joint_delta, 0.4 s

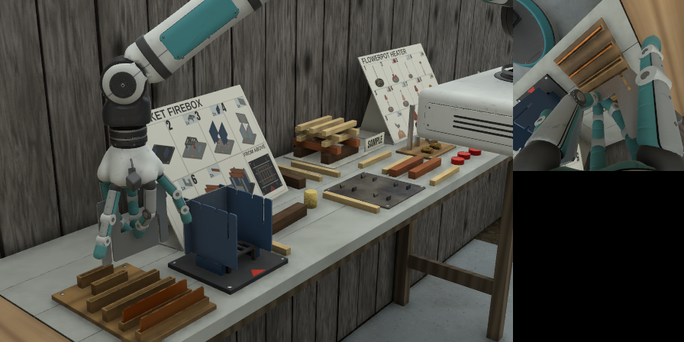R joints -51 64 61 0 54 48, 489 541 152, 0 0 -100, 100 7 0, 1, tips 0 -8 146, 95 -31 143, 6 7 148, -6 7 148, -89 -29 145. Torso joints 867. Base. Camera -364 1114 596, 67 -67 -32, -71 -70 -1

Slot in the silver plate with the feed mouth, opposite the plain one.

R507459559500482493499t500509495i505498497m494493495r508491494l500500500 B500500500
